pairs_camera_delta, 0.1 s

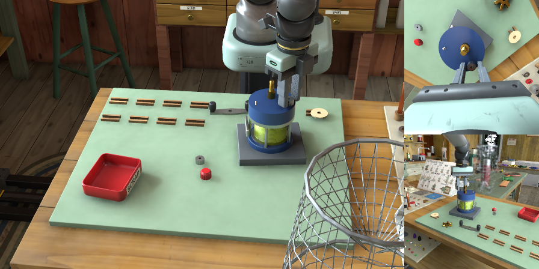R 188 -79 1276, 3 81 59, 76 -40 51, 28. Base. Camera 855, -3 -80 -59

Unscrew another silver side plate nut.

position x=+0 y=+0 z=+0 rotation rx=+0.0 ry=+0.1 rz=+0.0 grip=-26
